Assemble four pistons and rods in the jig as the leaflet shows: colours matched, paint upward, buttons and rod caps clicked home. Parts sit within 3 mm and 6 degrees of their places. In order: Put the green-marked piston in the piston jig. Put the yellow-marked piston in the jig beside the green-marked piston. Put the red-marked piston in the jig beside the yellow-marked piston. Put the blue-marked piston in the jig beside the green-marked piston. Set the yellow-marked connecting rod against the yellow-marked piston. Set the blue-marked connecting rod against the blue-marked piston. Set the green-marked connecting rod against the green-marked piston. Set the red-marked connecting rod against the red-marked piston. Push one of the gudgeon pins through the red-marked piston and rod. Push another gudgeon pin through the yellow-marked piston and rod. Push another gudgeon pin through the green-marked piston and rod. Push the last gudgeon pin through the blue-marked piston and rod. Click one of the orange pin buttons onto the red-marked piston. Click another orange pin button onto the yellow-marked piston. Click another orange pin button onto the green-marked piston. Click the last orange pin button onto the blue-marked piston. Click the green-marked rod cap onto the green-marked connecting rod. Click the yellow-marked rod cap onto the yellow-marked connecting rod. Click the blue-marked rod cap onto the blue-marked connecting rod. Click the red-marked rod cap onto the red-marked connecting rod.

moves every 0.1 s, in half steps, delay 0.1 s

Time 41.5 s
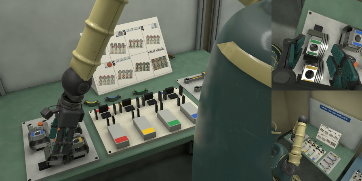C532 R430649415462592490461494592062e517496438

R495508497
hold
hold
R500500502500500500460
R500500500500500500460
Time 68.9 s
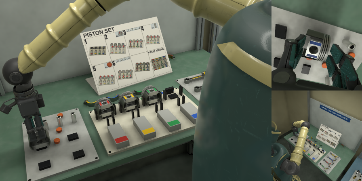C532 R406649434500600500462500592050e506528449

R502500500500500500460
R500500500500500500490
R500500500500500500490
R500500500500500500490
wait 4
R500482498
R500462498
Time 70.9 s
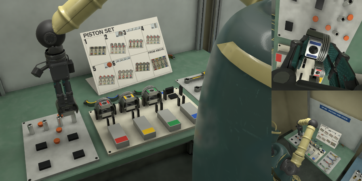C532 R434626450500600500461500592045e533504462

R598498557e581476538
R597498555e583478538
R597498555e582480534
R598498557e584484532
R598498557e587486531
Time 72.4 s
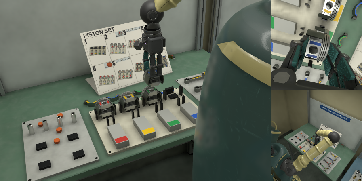C532 R513626495499600500461500592045e606496484

R591512552e581518503
R574536542e556526509
R553556531e524530515
R526554516e502528516
R505538505
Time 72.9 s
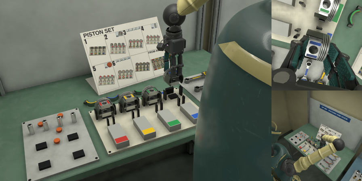C532 R533635506500600500461500592045e624502486

R500518498
R499504496
hold
hold
R496512501
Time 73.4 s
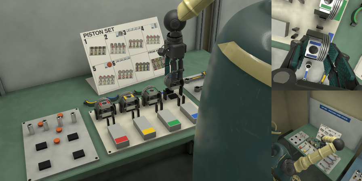C532 R533639506500600500461500592045e623504488

R494526501
R496532501
R498530499
R500528498
R500520498
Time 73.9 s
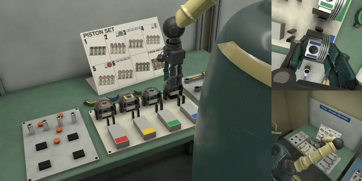C532 R532647506500600500461500592045e619507490

R498510499
hold
hold
hold
R500500500500500498511
hold
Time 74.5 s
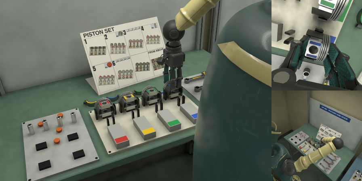C532 R532649506500600500461500592045e617508490

hold
hold
hold
hold
R500484498e512496497
R502466501500500500482e525488492
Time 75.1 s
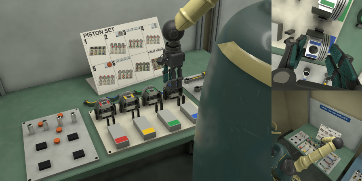C532 R532649506501600500461501592056e617508491

R517450519e546486487
R536450539
R555472559
R569502572500498500500e566524499
R574520577e565538505
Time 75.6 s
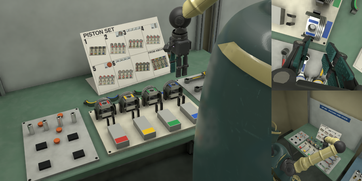C532 R541639516500600500461500592038e629506488

R574524577e557538505
R572524577e548536505
R569526574e544536504
R566528569
R558532562
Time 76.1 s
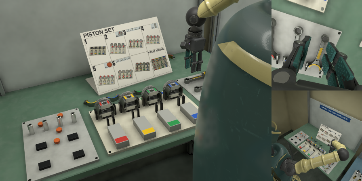C532 R561646537500600499460501592038e644517489

R539530542
R520526522
R506514507
hold
hold
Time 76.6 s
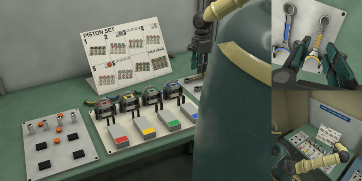C532 R568652545500600500461500592038e647522490

hold
hold
hold
R498498499
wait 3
R498510499
R496524501
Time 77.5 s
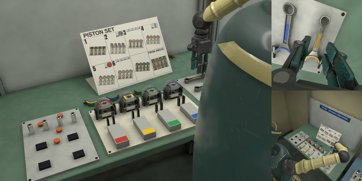C532 R568652545500600500461500592038e647522490

R496536501500500502500e494520510
R496538501e495524512
R500532498e492520510
R500520498
R500510498
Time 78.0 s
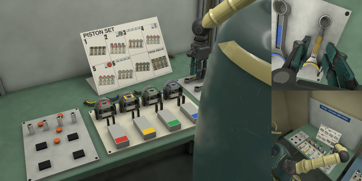C532 R568661545500600500461500592038e645527493

hold
hold
R500498498500500500462
hold
hold
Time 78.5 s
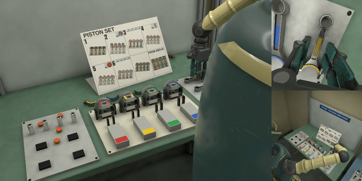C532 R568662545499600500461500592032e644527493

hold
hold
hold
R498482499
R498462499
R500430498
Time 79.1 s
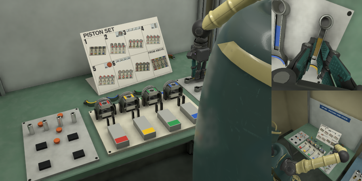C532 R568661545499600500461500592015e645527493

R497408495500502498500e527462475
R483402481500510498500e516452474
R467414465501520498500e494444477
R451442448501528496500e470446485
R441468434501534496500e449452494
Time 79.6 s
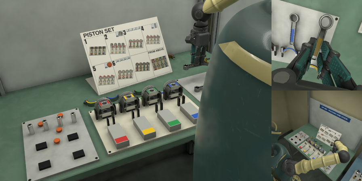C532 R565640541500600501468499595015e648516487

R436488429499538496500e436454497
R436494429499538496500e429456496
R438496430499538496500e427462497
R436496429499538496500e425462495
R436496429500538498500e422464492
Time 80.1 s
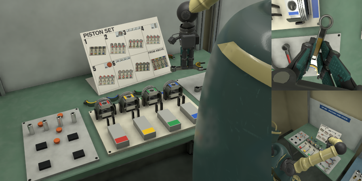C532 R548637523504600500501500600015e632504486

R438496428500538498500e423468489
R438496430499538496500e419470488
R438496430499538496500e416470485
R436496431497536497500e418474483
R436496429497536497500e420476482
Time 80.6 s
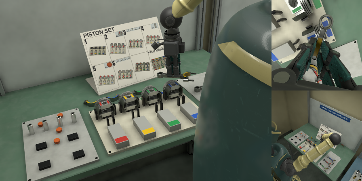C532 R532637505507600498536499593015e610494483

R438496428497538497500e421478480
R438496428498538499500e423480477
R438498430498538499500e427484476
R438498430498538499500e426486474
R436498429496538499500e428488472
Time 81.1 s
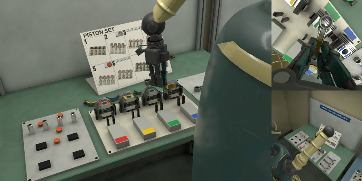C532 R515636486508599494566500575015e588488477

R436496429496536499500e431490471
R438500430496536499500e432494473
R441510434496536499500e432500475
R453534448498528499500e430516484
R466554463498520499500
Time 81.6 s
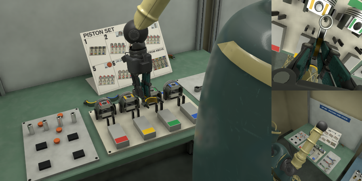C532 R498638467506599488588500547015e568486469

R483552481498510500500
R495538497
R500518502
hold
hold
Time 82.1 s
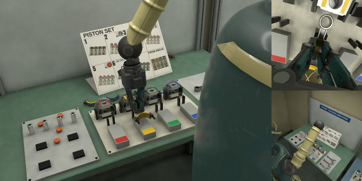C532 R494649463506599486592500539015e556492469

hold
R502498500
R502502500
R502506500
R502508500
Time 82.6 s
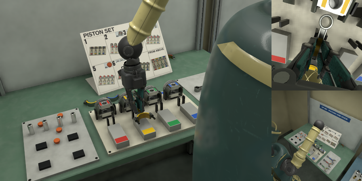C532 R494649463506599487592500539015e556492469

R500504502
R499500504
R499496504
R497496505
R497494505
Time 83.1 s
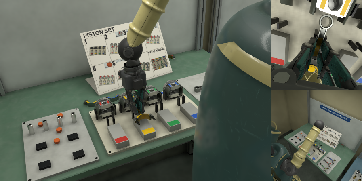C532 R494651463506599487592500539015e556493469

R497496505
R499498504502500501500
R499502504507500503500
R497506505509500504500
R495506505511500504500
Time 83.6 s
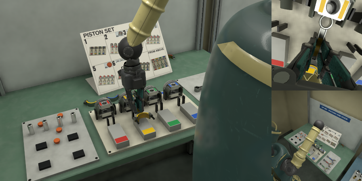C532 R493651465505599489592500539015e555492468

R496504507509500504500
R496500511
R496500511502500501500
R496500511e498502500
R494498510502500501500e498502500
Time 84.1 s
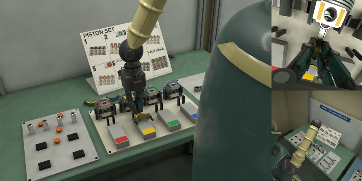C532 R492652467502600495592500539015e550490464

R494498510e498502500
R496498509502500500500e498502500
R497498507e501504504
Re503502503
R500498500
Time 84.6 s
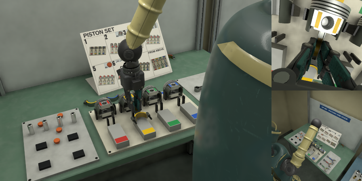C532 R491653470502600497592500539015e549491464

hold
hold
hold
hold
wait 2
R502500500500500500515
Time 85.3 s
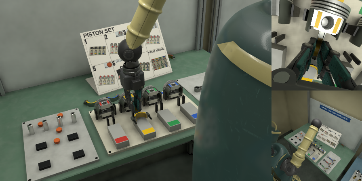C532 R491653470502600497592500539015e550491464

hold
hold
hold
hold
hold
R500484498
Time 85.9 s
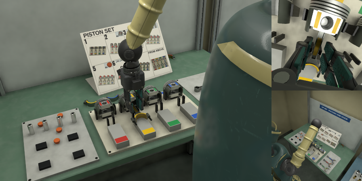C532 R491653470502600497592500539030e550491464

R502466500
R514446509500494500500
R531440517500484500508e572468510
R556454536500470502500e593478527
R578478551500458500500e602494541
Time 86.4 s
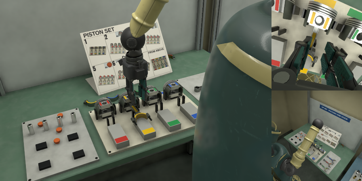C532 R496642473501600497588500547038e559485464

R590494559500454500500e603506545
R590498559500452500500e605512543
R591500554502452500500e606516541
R589500555502452500500e609518536
R590500557502454500500e610522529
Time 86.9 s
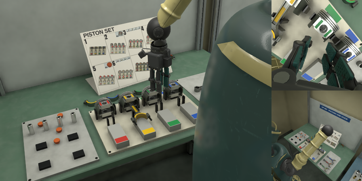C532 R519640488501600499560501580038e588486475

R590500559502454500500e613524525
R590500557502452500500e613526518
R589500555500452500500e612530514
R589500555500454498500e611532509
R590500557501454498500e610534503
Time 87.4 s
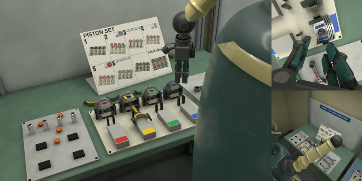C532 R544640503500600499520501598038e620494481

R590500557502452500500
R588500557500452500500
R588504557500454500500e599544493
R585514554500456500500e591548493
R568536543502464500500e560548500
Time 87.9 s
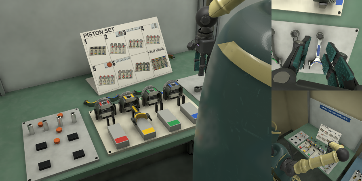C532 R568641519499600499476500597038e649505481

R548554530501474498500e528546512
R523550517501486498500e504530516
R505534505e491514513
R500518498e489504507
Re496500501
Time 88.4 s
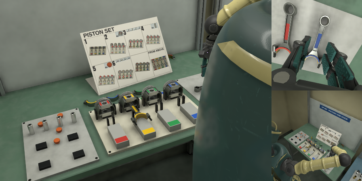C532 R577652524500600500460500592038e657515483

hold
hold
hold
hold
R498498499
hold
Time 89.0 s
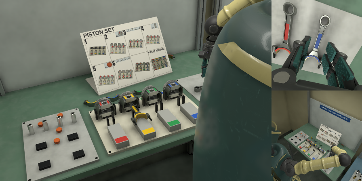C532 R577652524500600500461500592038e657515483

hold
hold
R498512500
R496524501
R496536501
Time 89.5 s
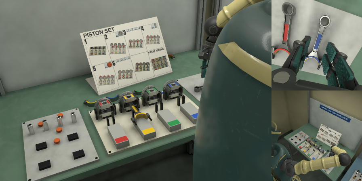C532 R577654524500600500461500592038e656515483

R498540500
R500534498
R500520498
R500508498
hold
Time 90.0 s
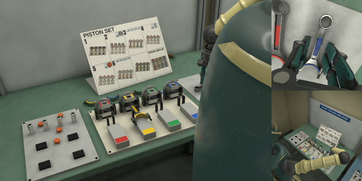C532 R576662525500600500461500592038e652519487

hold
R498500499500500500462
hold
hold
hold
hold
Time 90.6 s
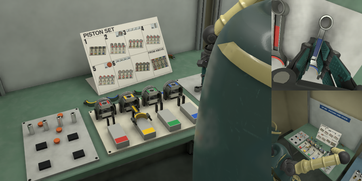C532 R576662525500600500461500592015e651519487

hold
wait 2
R500484498
R500464498e523490486
R500436500
R499416496500502500500
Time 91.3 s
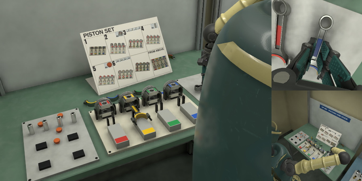C532 R576659525500600500461500592015e653518486

R489408486500514498500
R476414475501528496500e497446472
R464438461501542494500e469446483
R457464451501554494500
R454482443501560494500
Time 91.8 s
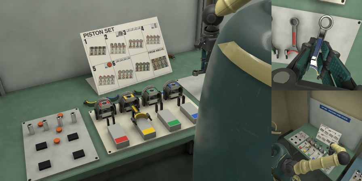C532 R572639520501600500479500598015e655506479

R454490443501560494500
R453494441499562494500e419458497
R454496443497560495500e423466498
R454496445497560495500e423468496
R454496443497560495500e422468492
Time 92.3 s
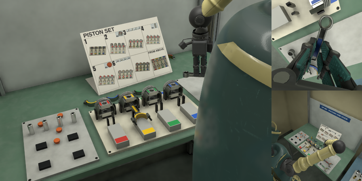C532 R560637505507600497535500594015e633492477

R453498441497560495500e426472491
R451498442497562497500e430476490
R454504443495562497500e432482491
R456514447493558497500
R466536459495542497500
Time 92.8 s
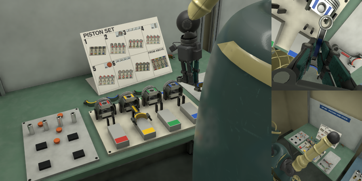C532 R548638489508599490581500559015e613484475

R478552475496528499500
R489550488498514500500
R498536499
R500516500e496514511
Re508508506
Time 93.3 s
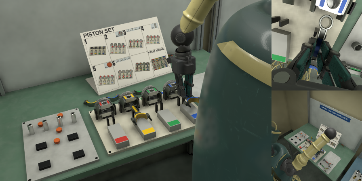C532 R542649484506599486592500539015e598488478

R500496498
hold
hold
hold
R502498500
hold
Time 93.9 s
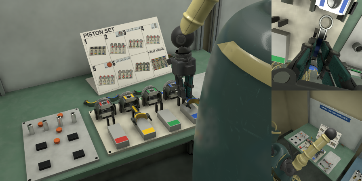C532 R542649483506599486592500539015e598489478

hold
hold
R498500499
R498504499498500500500
R496506501
R497504503
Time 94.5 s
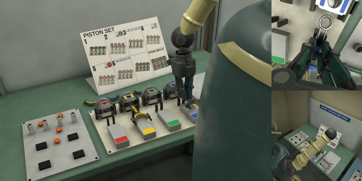C532 R542650483506599485592500539015e598489479

R497500503
R497496505
R497494505
R497494505
R497496505
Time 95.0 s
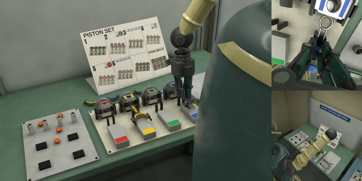C532 R541651485506599485592501539015e598491480

R497498505504500501500
R497502505509500502500
R497504505509500504500
R495506505509500504500
R496504507507500503500
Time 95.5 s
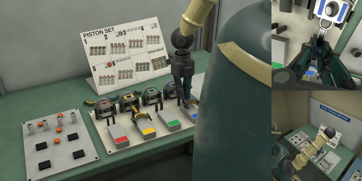C532 R541652486503600491592500539015e595489478

R496500509504500501500
R496498509502500501500
R496498509502500501500
R496500509502500501500
R494500510
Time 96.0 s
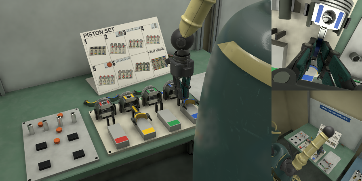C532 R540653489502600495592501539015e591488477

R494498510
R496498507
R499498504
hold
R500496498502500500500
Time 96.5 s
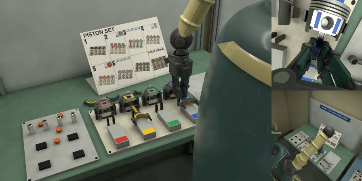C532 R539653491501600495592501539015e591489478

hold
hold
hold
R500500500500500500515
hold
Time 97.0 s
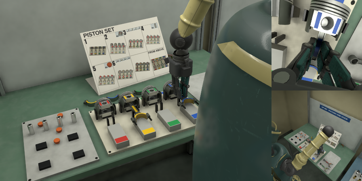C532 R539653491502600496592500539015e590488477

hold
hold
R500500500
hold
hold
R500484498
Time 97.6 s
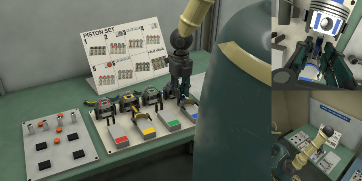C532 R539653491502600496592500539030e590488477

R502466500
R510444498500492500500e558474484
R523436494500482500508
R548456493500464500500
R569486490500448500500
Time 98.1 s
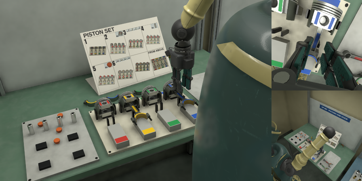C532 R541643491501600496589500545031e600483473

R580506489500440500500e589508503
R582512489502438500500e587512504
R582512489502438500500e584514501
R581512487500438500500e583514497
R579514487500438502500e585516494
